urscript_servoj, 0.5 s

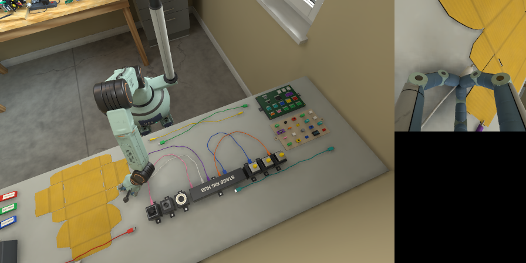R joints 9 38 108 121 -42 19, 433 -228 16, -8 -59 -80, -91 -29 30, 1, tips 0 -10 133, 6 3 130, -7 6 133. Torso joints 282. Base. Camera 742 89 1019, -42 13 -90, 38 92 -4
servoj([0.1636, 0.6707, 1.8826, 2.1035, -0.7380, 0.3236])
rq_move(252)
set_thumb([0.000, -0.010, 0.133])
set_index([0.006, 0.003, 0.130])
set_middle([-0.007, 0.006, 0.133])
set_torso([0.282])
set_base([0.000, 0.000, 0.0000])

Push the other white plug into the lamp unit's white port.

servoj([0.1235, 0.3967, 2.1775, 1.9177, -0.6335, 0.2774])
rq_move(255)
set_thumb([0.000, -0.002, 0.128])
set_index([0.000, 0.000, 0.126])
set_middle([0.002, -0.001, 0.125])
